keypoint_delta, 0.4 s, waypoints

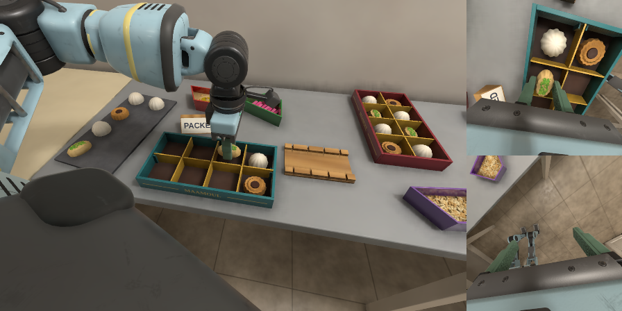R 436 131 -62, 0 100 1, 81 0 -58, 110. L -9 357 351, 0 100 1, -19 1 -98, 33. Base. Camera 406, 0 74 67, 100 0 0

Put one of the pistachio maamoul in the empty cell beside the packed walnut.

R500500500 L499526499500500490504500510 B500500500
